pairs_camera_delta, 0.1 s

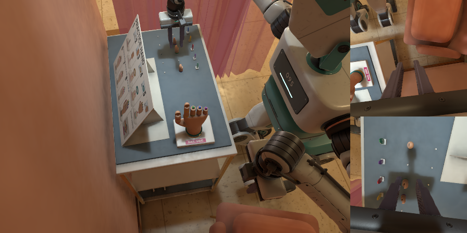R 4 -324 1164, 1 47 88, -99 14 -6, 35. L 205 185 714, 2 46 89, 14 88 -46, 25. Base. Camera 1742, -1 -46 -89

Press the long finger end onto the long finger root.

R: position x=+1 y=-14 z=+20 rotation rx=+0.5 ry=-0.3 rz=-0.9 | L: position x=+0 y=+0 z=+0 rotation rx=-0.1 ry=+0.0 rz=+0.0 | base forward=+0 left=+0 turn_left=+0.0
